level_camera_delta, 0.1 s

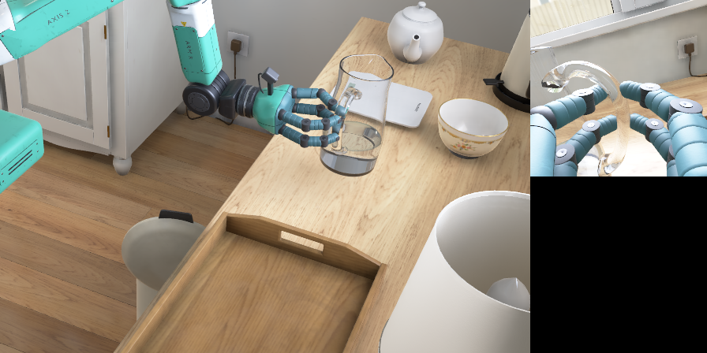R 195 805 1254, 93 -3 -36, -35 23 -91, 10, tips 16 -17 147, 18 9 145, -18 16 147, -18 -7 145. Camera 1773, 5 60 80, 100 -9 0

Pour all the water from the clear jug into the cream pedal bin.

R452488523503506498490t505532481i496469480m497456470r496524486
